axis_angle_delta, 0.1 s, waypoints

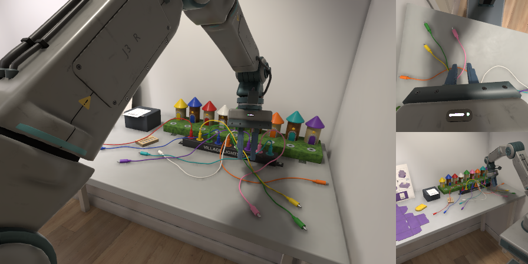R 548 -215 943, -35 -5 -94, -14 99 0, 22. Base. Camera -2 -196 1228, 90 19 -38, 22 -98 3

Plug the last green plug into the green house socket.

position: -2.6 -3.3 -0.6; rotation: -0.19 0.74 0.64 15.7; gripper: 2.1
base: 0.0 0.0 0.0
